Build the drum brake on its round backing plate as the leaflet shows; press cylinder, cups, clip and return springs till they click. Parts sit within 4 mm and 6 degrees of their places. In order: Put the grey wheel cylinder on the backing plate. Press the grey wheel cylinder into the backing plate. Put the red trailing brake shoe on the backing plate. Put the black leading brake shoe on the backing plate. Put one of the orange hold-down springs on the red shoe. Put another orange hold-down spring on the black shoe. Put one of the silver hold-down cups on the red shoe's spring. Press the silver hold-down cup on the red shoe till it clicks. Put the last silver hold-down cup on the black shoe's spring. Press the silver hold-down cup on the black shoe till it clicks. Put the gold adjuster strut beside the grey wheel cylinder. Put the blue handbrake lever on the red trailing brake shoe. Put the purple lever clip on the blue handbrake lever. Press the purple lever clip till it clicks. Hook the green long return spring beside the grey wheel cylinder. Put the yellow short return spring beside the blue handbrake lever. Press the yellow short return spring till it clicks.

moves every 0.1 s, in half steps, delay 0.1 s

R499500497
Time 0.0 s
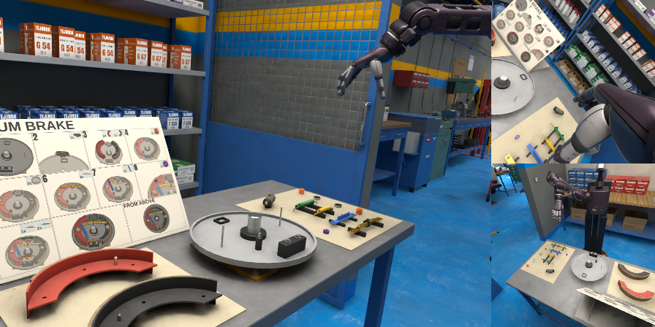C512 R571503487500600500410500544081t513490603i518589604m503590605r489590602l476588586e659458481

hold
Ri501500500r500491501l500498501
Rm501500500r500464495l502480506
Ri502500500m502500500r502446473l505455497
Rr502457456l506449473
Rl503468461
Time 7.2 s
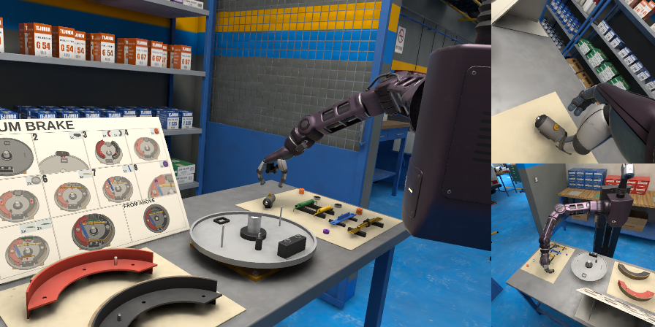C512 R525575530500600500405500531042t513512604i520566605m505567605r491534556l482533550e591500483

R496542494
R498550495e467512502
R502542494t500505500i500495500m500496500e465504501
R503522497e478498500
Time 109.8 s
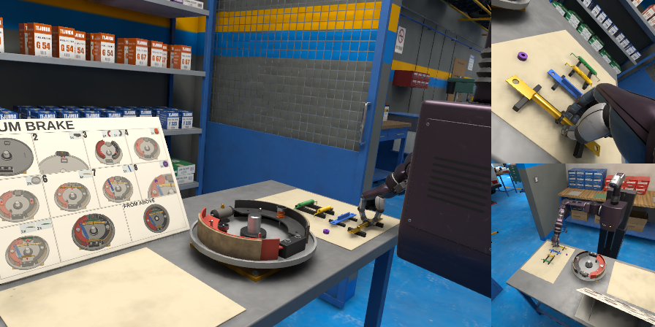C512 R594589503500600500425500567008t512529605i521548607m505549606r491534555l482533550e666522456

Rt501506498i499495498m500498499
Rt501513496i498492497m499497497r500500498l501500498
Rt502519494i498491497m499495496
Ri498491497r500500497
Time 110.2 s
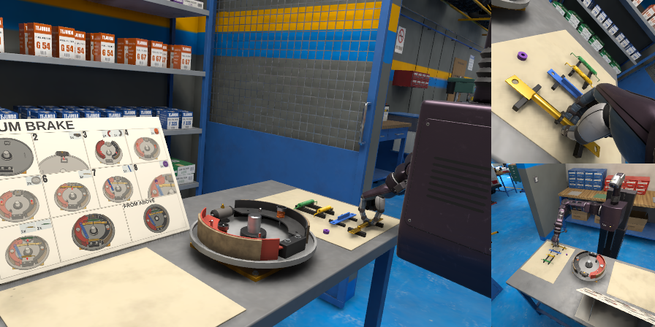C512 R594589503500600500425500567006t512529605i520547606m505548605r491534554l482533549e666522456

Rm500494497l501500498
Rt502516494m500493497r500500498
R499490497r500500498l500500498
R499472497
R483452493r500500498l500500498
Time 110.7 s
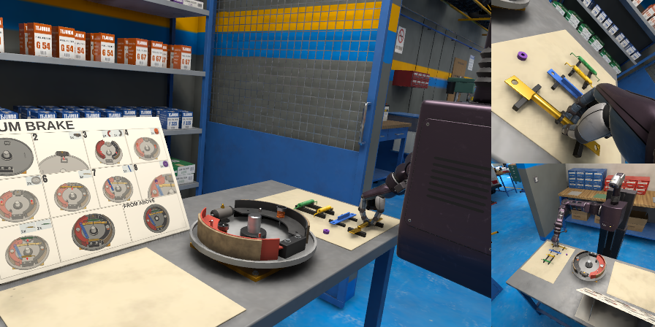C512 R594588503500600500426500567005t512530605i520547606m506548605r492533551l483533547e666522455

R459436483
R432436470r500501498l500501498
R412446462
R400456455
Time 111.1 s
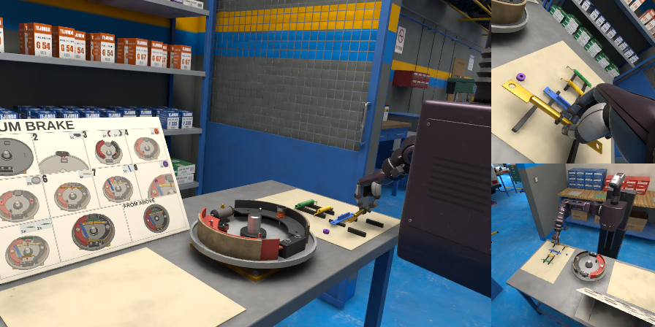C512 R587577500500600500426500567005t512530605i520547606m506548605r492534549l482533545e664520457

R398460454
R396464453r500501499l500501499
R394470453
R394476453e400466546
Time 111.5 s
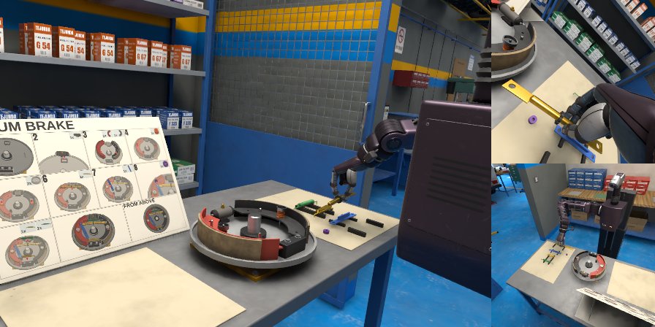C512 R566569491500600500426500567005t512530605i520547606m506548605r492534548l482534544e650515468

R392482452e389466539
R392490452500500500500m499493496r500501499e381474532
R392496452e381484523
R392498452e380488514
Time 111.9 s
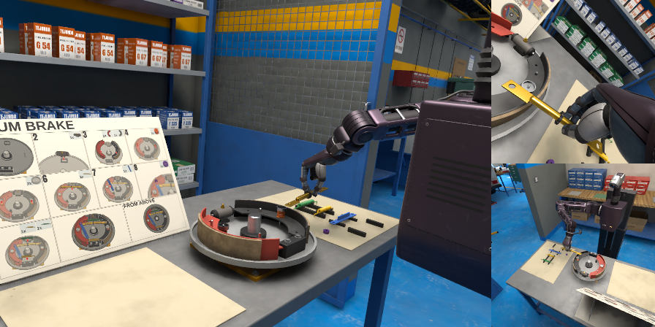C512 R545565482501600500426500567005t512530605i520547606m506548605r492535548l482535543e628508476

R392498452e379494505
R393498450e381494495
R393500450500500500500e380498486
R401506456e394504481
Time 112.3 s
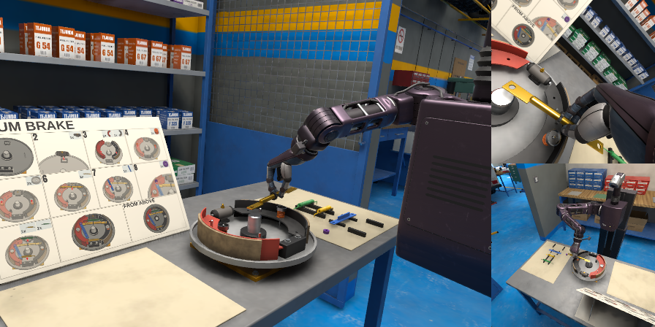C512 R523565472501600500426501567005t512530605i520547606m505548605r492536547l482535543e603506478

R418518462e413514480
R444530473e441520485
R475532488
R495526496
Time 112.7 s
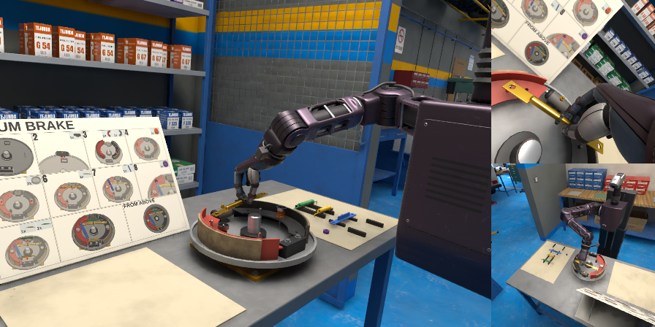C512 R505569465502600500426501567005t512530605i520547606m505548605r492536547l482535543e584508474

hold
R502504496
R501500498
hold
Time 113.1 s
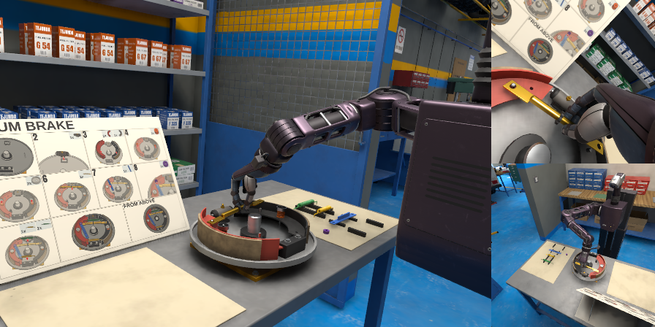C512 R505573465501600500426501567005t512530605i520547606m505548605r492536547l482535543e583511474

hold
hold
R502498496
R503496497
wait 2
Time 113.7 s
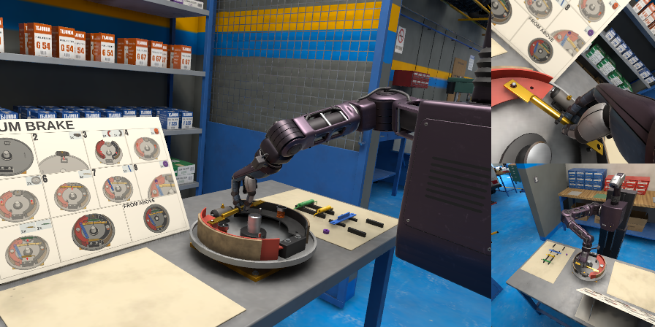C512 R505573465501600500426501567005t512530605i520548606m505548605r492536547l482535543e583511474

hold
R503502499494502509500
R503506499489502517500
R503508499490500515500
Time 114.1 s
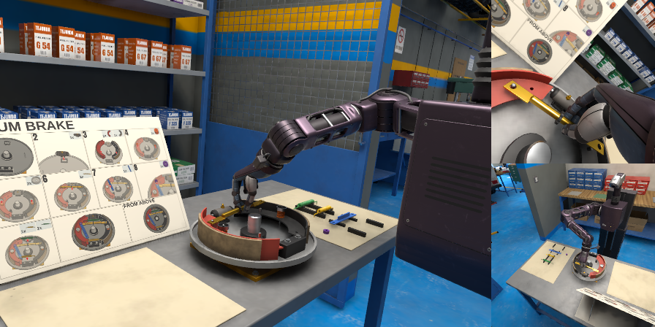C512 R505573465497600497426500567005t512530605i520547606m505548605r492536547l482535543e585511474

R502508496495500507500
R500514496
R500522496
R499516497
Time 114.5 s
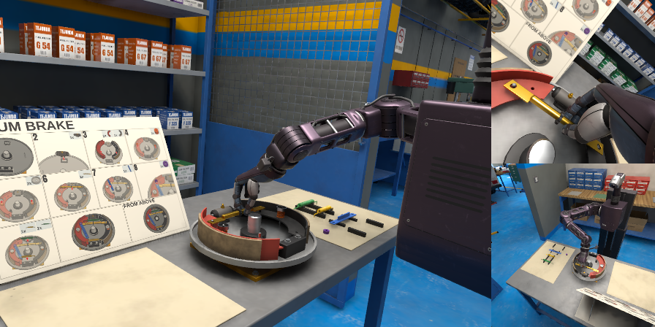C512 R505576464493600494426499568005t512530605i520548606m505548605r492536547l482535543e588515476

R501506498
hold
hold
hold
Rt501508498i499495499m500497499
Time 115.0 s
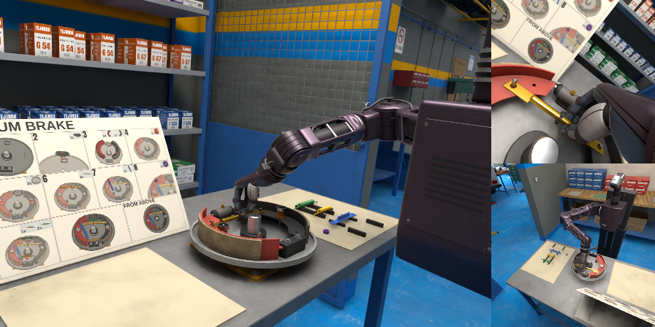C512 R506577465493600494426498568006t512530605i520548607m505548605r492536547l482535543e588516476

Rt500501500i500499500m500499500
Rt500498500i500502500m500502500
Rt500496500i500504500m500504500
Rt500495499i500508499m500507499r500500501l500500501
Ri500506499m500505500r500497503l500500503
Rt501498500i500503499m500502500r500498505l500499503
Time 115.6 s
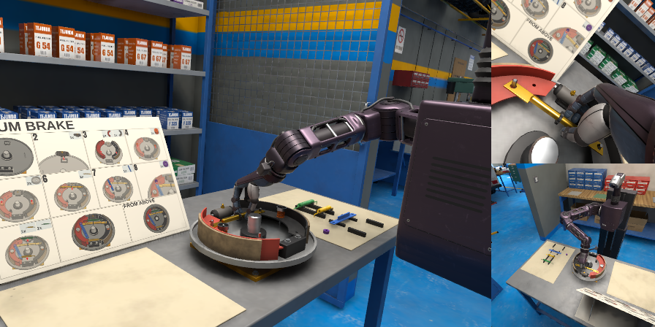C512 R506577465493600494426498568016t512525605i520553606m505554605r492536548l481535543e588516476

Rr500499503l501498504
R499486497i500499500r500500502l500499503
R499464497t500501500r500500502l500500501
R515448506t500500499l500500501e521460502
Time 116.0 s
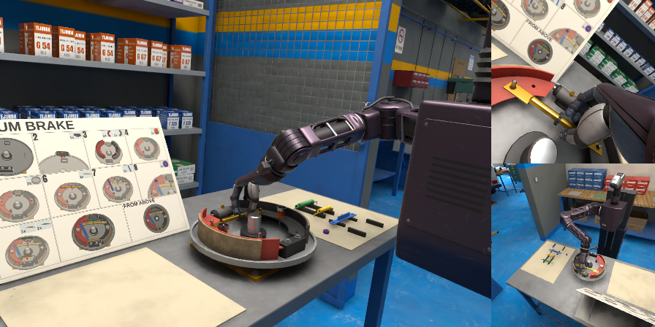C512 R506576465493600494426499568018t513524605i520555605m505554605r492534552l482533548e588516476

R540446523503500499500r500500502l500500501e548460509
R567458542r500500502e575474513
R584478554501500498500l500500501e594490514
R593496557502500496500t500500501r500500502l501499501e602496509
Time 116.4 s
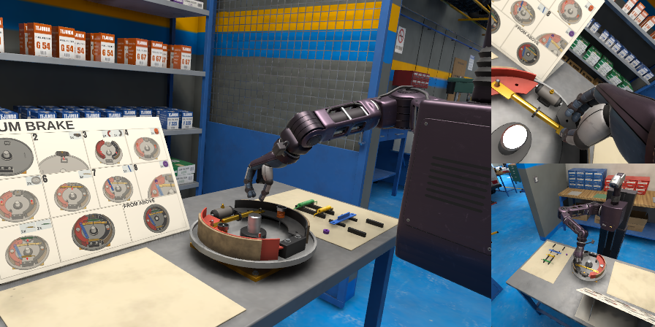C512 R515566471493600495426498568018t513524604i520554605m505554605r492534554l481533549e597509477

R595500558e601502502
R592502555502500496500e603504496
R593504557502498494500e599508490
R593508557504498495500e595508484
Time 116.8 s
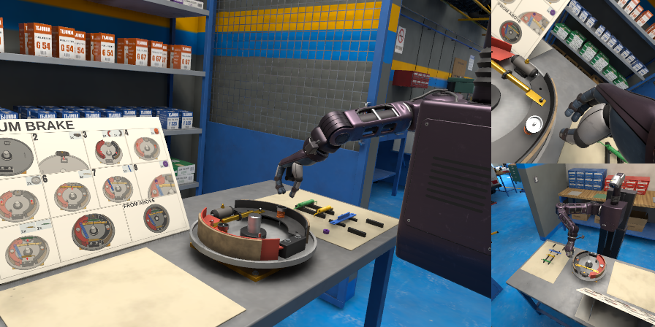C512 R534567483495600496426499567018t513524605i520554605m505554605r492534556l482532550e618509478

R591512557504500495500
R591514557
R593516559502500496500
R593516559503500497500
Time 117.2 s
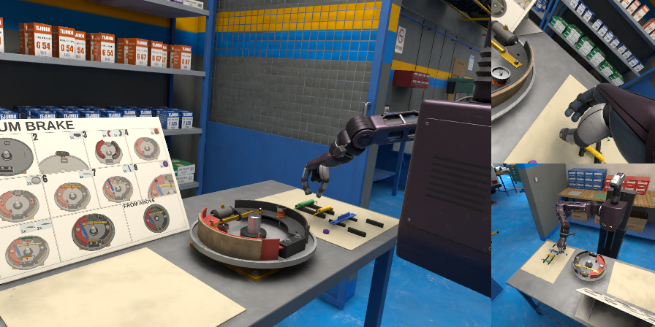C512 R553569495497600498426499567018t513524605i520554605m505554605r492534556l482532550e636512474

R591516557503500497500
R586516554502500496500
R577516549502500496500
R557518536
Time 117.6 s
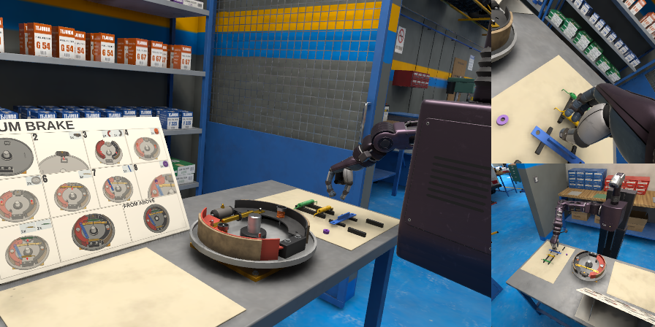C512 R572573507499600499426500567018t513524605i520554605m505554605r492534556l482532550e650516468

R531522519
R510520506
R502512501
hold
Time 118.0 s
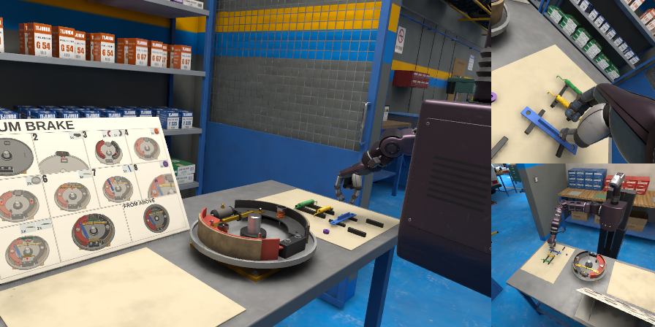C512 R578577511500600500426500567018t513524605i520554605m505554605r492534556l482532550e654518466

hold
R499498497
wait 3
R496498498
hold
hold
